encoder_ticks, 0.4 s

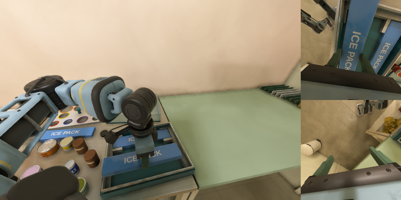R joints 37 126 25 112 136 -101 33, 340 -369 337, 0 0 -100, 0 100 0, 110. L joints 126 47 -88 130 99 -91 35, 382 168 90, -4 -3 -100, 74 67 -5, 56. Torso joints 348. Base. Head 30 32. Camera 212 44 450, 74 42 -53, 49 -87 0
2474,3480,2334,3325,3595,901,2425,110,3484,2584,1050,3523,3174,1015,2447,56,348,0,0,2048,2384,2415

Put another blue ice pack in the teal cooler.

2473,3478,2332,3328,3593,903,2426,110,3454,2546,1019,3510,3125,1047,2468,48,350,0,0,2048,2384,2414
